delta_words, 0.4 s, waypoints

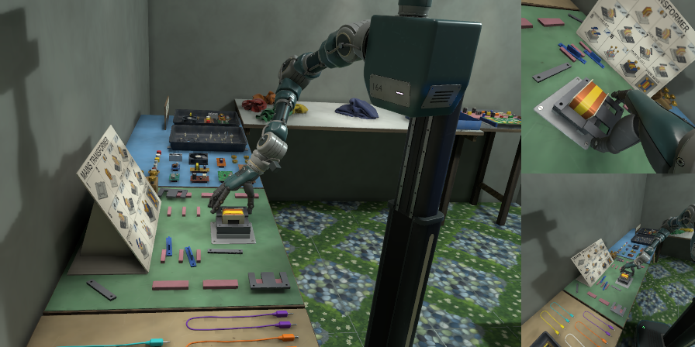R -33 595 1244, 1 100 0, -97 1 -26, 93, tips 22 9 126, 23 121 117, 4 113 123, -14 125 114, -28 101 104. Base. Camera 644, 2 35 93, 100 -7 0

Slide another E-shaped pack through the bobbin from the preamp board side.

R right 1 up 1 near 10 close 15t499517499i500501500m501485502r500500500l500501499 B500500500
